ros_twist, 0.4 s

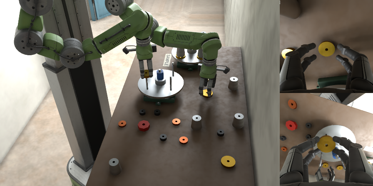R 291 103 160, 0 0 -100, -72 70 0, 33, tips 19 -25 146, 18 24 146, -18 24 146, -18 -24 146. L 498 294 31, 0 0 -100, 31 -95 0, 57, tips 18 36 146, 18 -36 146, -18 -36 146, -18 36 146. Base. Camera 1071 -732 960, -55 55 -63, 75 65 -8

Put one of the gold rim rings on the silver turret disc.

right_twist: {linear: {x: 0.008, y: -0.003, z: -0.054}, angular: {x: -0.01, y: 0.00, z: 0.12}}
right_gripper: {position: 0.018}
right_thumb: {thumb_x: 0.000, thumb_y: 0.000, thumb_z: 0.000}
right_index: {index_x: 0.000, index_y: 0.000, index_z: 0.000}
right_middle: {middle_x: 0.000, middle_y: 0.000, middle_z: 0.000}
right_ring: {ring_x: 0.000, ring_y: 0.000, ring_z: 0.000}
left_twist: {linear: {x: 0.000, y: 0.000, z: 0.000}, angular: {x: 0.00, y: 0.00, z: 0.00}}
left_gripper: {position: 0.057}
left_thumb: {thumb_x: 0.000, thumb_y: 0.000, thumb_z: 0.000}
left_index: {index_x: 0.000, index_y: 0.000, index_z: 0.000}
left_middle: {middle_x: 0.000, middle_y: 0.000, middle_z: 0.000}
left_ring: {ring_x: 0.000, ring_y: 0.000, ring_z: 0.000}
cmd_vel: {linear: {x: 0.000, y: 0.000}, angular: {z: 0.000}}
